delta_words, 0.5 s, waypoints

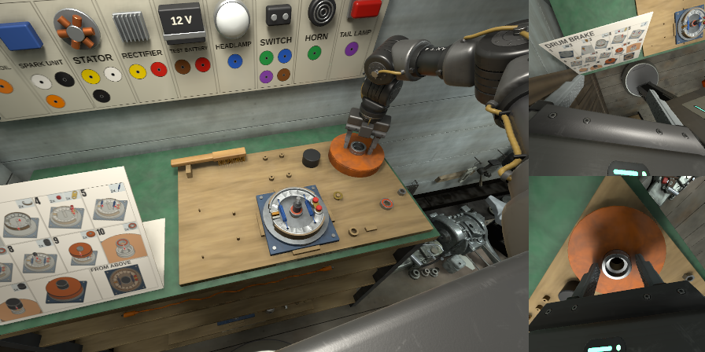R 294 562 584, 0 100 1, 93 0 -38, 63. L -426 134 123, 9 97 20, 96 -4 -26, 110. Base. Head -18 50. Camera 630, 0 77 64, 100 0 0

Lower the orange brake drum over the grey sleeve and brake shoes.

R up 1 close 26 L right 0
